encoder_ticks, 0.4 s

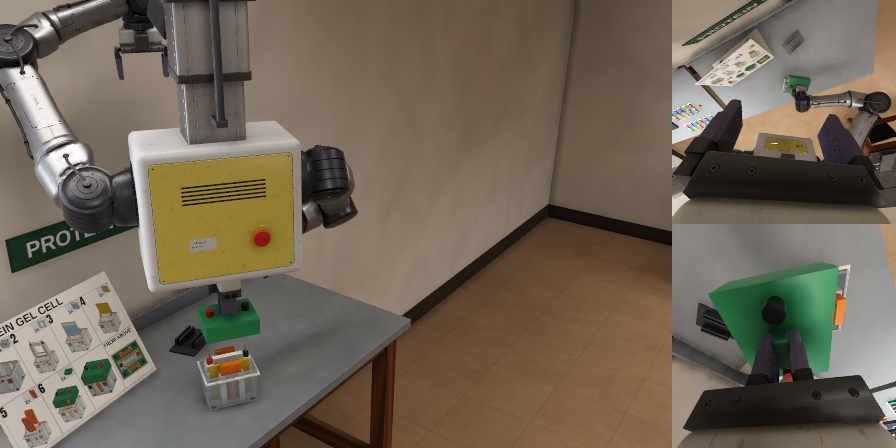R joints 58 25 -106 128 49 -87 -164, 256 -52 215, 1 0 -100, -100 -4 -1, 16. L joints 131 23 -94 85 127 -105 66, 460 81 781, 1 0 -100, 0 -100 0, 94. Torso joints 540. Base. Camera -1255 209 1069, 87 -32 -38, -34 -94 1
2711,2337,846,3510,2606,1059,180,16,3542,2312,981,3018,3494,856,2795,94,540,0,0,2048

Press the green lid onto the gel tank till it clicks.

2650,2275,798,3534,2537,1014,280,0,3542,2312,981,3018,3494,856,2794,94,540,0,0,2048
